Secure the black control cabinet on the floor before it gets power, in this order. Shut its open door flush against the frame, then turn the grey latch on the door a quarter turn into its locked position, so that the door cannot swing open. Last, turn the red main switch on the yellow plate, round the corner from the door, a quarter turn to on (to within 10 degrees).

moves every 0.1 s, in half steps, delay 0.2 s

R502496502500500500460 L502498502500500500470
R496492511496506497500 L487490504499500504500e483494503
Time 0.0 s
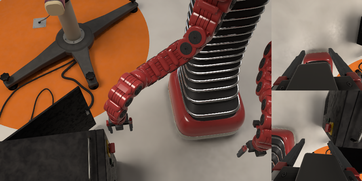C561 R467803364500600500401500490080e499740401 L609808335500600500401500489080e620745382

R485484524489514494500e476490542 L462474507498500512500e466482510
R473476538481524490500e463484570 L437456509496500520500e450468515
R465470548476532487500e455476591 L417438511497500526500e448456519
R461466556472536485500e455474601 L404428513497500530500e445446520
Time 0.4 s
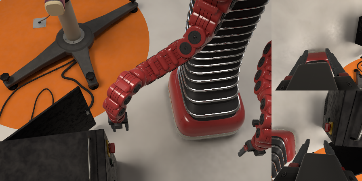C561 R466801367502600496400502495040e496739406 L604805336496600500401496489050e616744384

R459464558471538482500e458470606 L396422513496500532500e445438522
R457462557469540482500e465468603 L394420515496500534500e449430525
R455460557469540482500 L392418515496500534500e457432525
R455458559468540484500 L391418517497500536500e464440520
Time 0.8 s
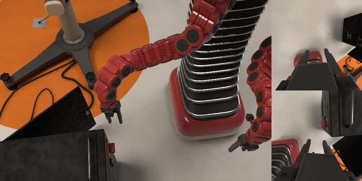C561 R459797375508598480402511514040e489735422 L589795338480598497403480490050e608735388

R453456558468540484500 L391418517497500536500
R453458558468540484500e487484583 L393420517497500536500e474472518
R453458558468540484500 L391418517496500534500
R453458558468540484500 L391418517496500534500
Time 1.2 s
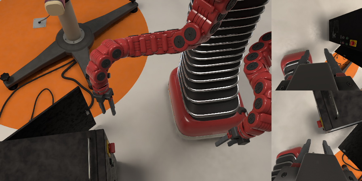C561 R451790385511591460409526534040e486732436 L570781340460592495409460490050e602727391

R450456560468540484500 L389418518496500534500
R450458560468540484500 L391418517495500536500
R451456558470538484500 L391418519495500536500
R450458560470540484500 L393418517497500536500
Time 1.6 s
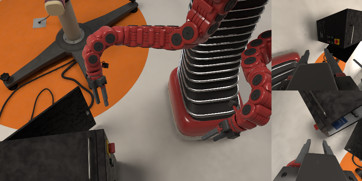C561 R444784393509583445419538545040e485730447 L555770342446584494416446491050e599723394

R450458560470540484500 L393416519497500536500
R450458562470540484500 L393416517495500536500
R450458562470540484500e493496550 L393414517495500536500e482530497
R448456562470540484500e494494546 L395416517495500536500e480532496
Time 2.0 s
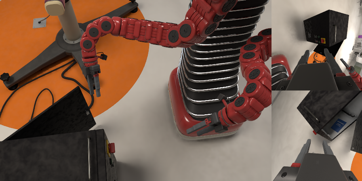C561 R436778403502571430436554554040e484729455 L536756345430571492429430492050e596720396

R448458562468540484500 L393412517495500536500
R448458562468540484500 L391410519495500538500
R448456564468540484500 L393414519495500536500
R448456564470540484500 L395414519495498536500
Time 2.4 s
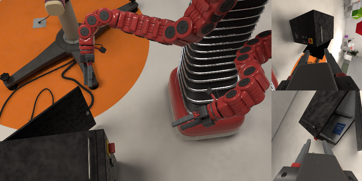C561 R427771413491559420453569556040e483728462 L519744348419558492443418494050e593723396

R450458564471540482500 L397412518495498536500
R448458564470540484500 L397412518495498536500
R447456566470540484500 L399410516495498538500e473508491
R447458566470540484500 L399414518493500537500e472510487
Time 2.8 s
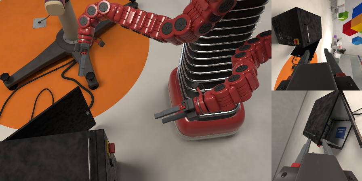C561 R420766421480548415469579552040e481724467 L504732350411544490456410495050e590720396

R445456567470540484500 L399414518495500538500e471506482
R447458567471540482500e480462531 L397410516495498538500
R447456567470540484500e480460531 L399412516495498536500
R448458570470540484500 L403414517495498536500
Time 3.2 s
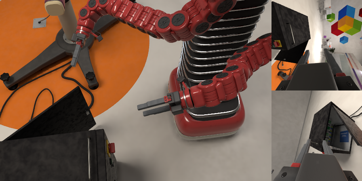C561 R411759431465537414487589543040e478719471 L488719352404526490474404497050e585720393

R447456569470540484500 L412420516496498534500
R448460570471538482500 L422430514497498530500
R449458568470538484500 L435444510498498524500
R454466561474534485500 L448452505496496520500
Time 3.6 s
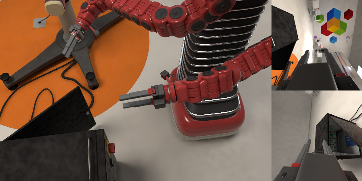C561 R402753443449526418505596527040e476714477 L471706356401507490493400499050e581714388

R470474543481524490500 L467466502
R483484523
hold
hold
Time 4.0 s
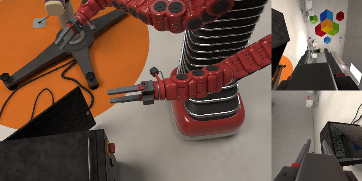C561 R397749449440521423513598517040e476710481 L466701356401500489500400500050e577712387

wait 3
R504496503 L503498505
R504494503 L505496505
hold
hold
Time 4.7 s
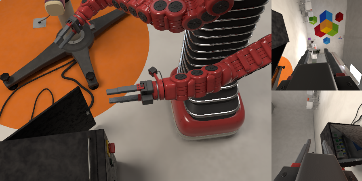C561 R397749450439521423513598516040e476710481 L466701356401500488500400500050e576712388

L503496505
hold
hold
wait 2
R502500502 L502500502
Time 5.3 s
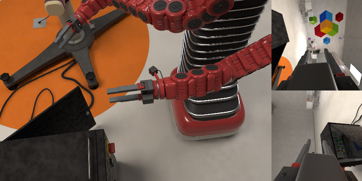C561 R397749450440521423513598516040e476710481 L466701356401500488500400500050e577712388

R502508502e500512498 L502506502e496508499
R502516502e500520498 L502516502e496518497
R502526502e500530498 L502526502e496528499
R502532502e500538498 L502534502e498536498
R502542502e500546498 L502542502e496544499
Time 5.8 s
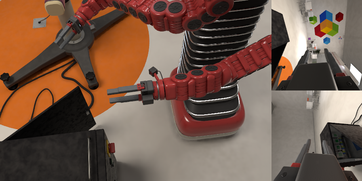C561 R397752450439521423513598516040e476712481 L466704356401500488500400500050e577714388

R502550502e500554500 L504550503e498554500
R502558500e500562500 L504558503e498560500
R502566502e500568500 L502566502e498566502
R502574502e500576500 L502572502e498572502
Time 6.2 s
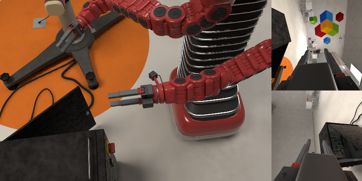C561 R397759450439521423513598516040e476720481 L466711356401500488500400500050e577722388

R502572502e500574500 L502570502e498572502
R502568502e500572500 L502568502e498570500
R502562502e500566500 L502560502e498564500
R502562502e500566500 L502560502e498564500
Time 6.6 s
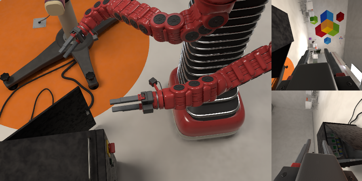C561 R397772450440521423513598516040e476731481 L466723356401500488500400500050e576733388

R502560502e500564498 L502560502e498562500
R502562502e500564498 L502560502e498562498
R502560502e500564498 L504560503e498562498
R502562500e500564498 L504560503e498562500
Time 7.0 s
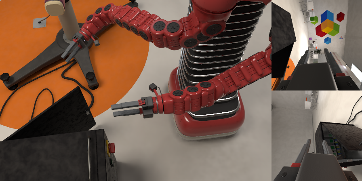C561 R397781450439521423513598516040e476741481 L466733356401500488500400500050e576743388

R502558500e500562498 L504558503e498560500
R502556500e500560498 L502556502e498558500
R502556502e500562498 L502556502e498558498
R502560502e500564500 L502558502e498562498
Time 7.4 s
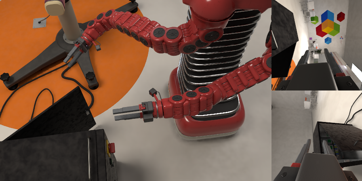C561 R397791450439521423513598516040e476751481 L466743356401500488500400500050e576753388

R502562502e500566500 L502562502e498564500
R502564502e500566500 L502564502e498566500
R502560502e500564498 L502560502e498562500
R502560500e500564498 L502560502e498562498
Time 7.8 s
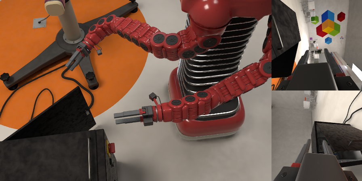C561 R397801450439521423513598516040e476761481 L466753356401500488500400500050e576763388

R500560500e500564498 L502560502e498562498
R500562500e498566498 L502562502e498564500
R500562502e500566500 L502562502e498564500
R502562502e500566500 L502560502e498564500
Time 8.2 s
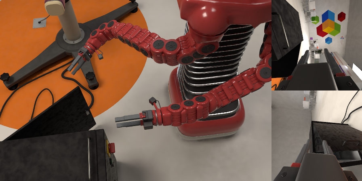C561 R397809450439521423513598516040e476770481 L466761356401500488500400500050e576772388

R502564502e500566500 L502562502e498566500
R502562500e500566498 L502562502e498564500
R502562500e500566498 L502562502e498564500
R502562500e500566498 L502562502e498564500
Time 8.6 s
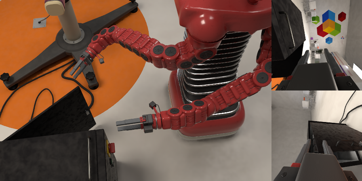C561 R397821450439521423513598516040e476781481 L466773356401500488500400500050e576783388

R502562502e500566498 L502560500e498564498
R502562502e500566500 L502562500e498564498
R502562502e500566500 L502562502e498564500
R500560502e500564498 L502560502e500562500
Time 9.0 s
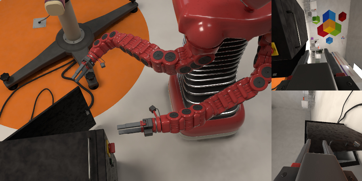C561 R397830450439521423513598516040e476791481 L466781356401500488500400500050e576793388

R500560500e500564498 L502560502e500564500
R500558500e500564498 L502558502e500562498
R502556500e500560498 L502556502e500560498
R502550502e500554498 L502548502e501554496
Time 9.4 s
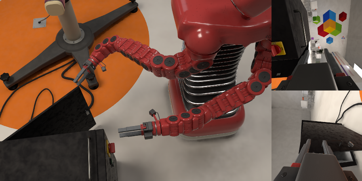C561 R397841450439521423513598516040e476800481 L466792356401500488500400500050e576802388

R502540502e500546498 L502540500e498544498
R500532500e500536498 L502532500e498534498
R500522498500500500500e498526498 L502524500e498526498
R500514500
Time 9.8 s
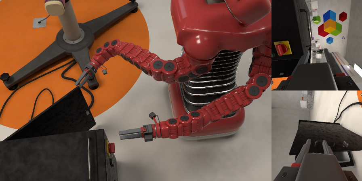C561 R397847450439521423513598516040e476808481 L466798356401500488500400500050e576810388

hold
hold
L502500502
hold
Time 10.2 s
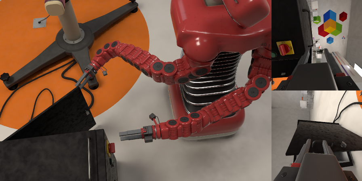C561 R397849450439521423513598516040e476810481 L466800356401500488500400500050e576812388

R502498500
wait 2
R502502500 L502502502
R502512500e500516500 L502510502e498512500
R502526500e500530500 L502524502e498526498
R500540502e500546500 L502540500e498542498
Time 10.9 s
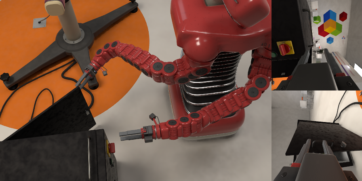C561 R397849450439521423513598516040e476810481 L466801356401500488500400500050e576812388

R500554500e500560500 L502554500e498556500
R500562500e500566502 L502562500e498564502
R502562500e500564502 L502562502e498562502
R502556502e500558502 L502554502e498556500
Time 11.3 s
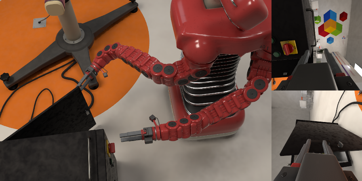C561 R397857450439521423513598517040e476818481 L466809356401500488500400500050e576820388

R502556502e500558500 L502554502e498556500
R502552502e500558500 L502552502e498556498
R502558502e500562500 L500558502e498560500
R500556502e500562500 L500556502e498560498
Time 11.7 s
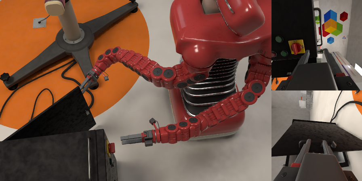C561 R397865450439521423513598516040e476827481 L466817356401500488500400500050e576829388

R500560500e500564500 L502558502e498562498
R500560500e500564500 L502560502e498562500
R502558500e500562500 L502556500e498560500
R502556500e500560500 L502556500e498558500
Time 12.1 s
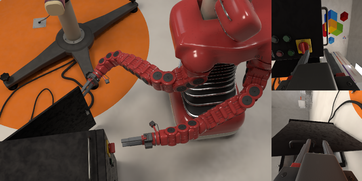C561 R397874450439521423513598517040e476837481 L466826356401500488500400500050e576839388

R502552502e500556500 L502552502e498554498
R500552500e500556500 L500552502e498554498
R500546502e500552498 L500546502e499550496
R500536500e498542498 L502536500e499542496
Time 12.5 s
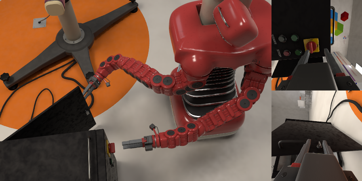C561 R397883450439521423513598516040e476845481 L466835356401500488500400500050e576847388

L502520500
hold
hold
hold
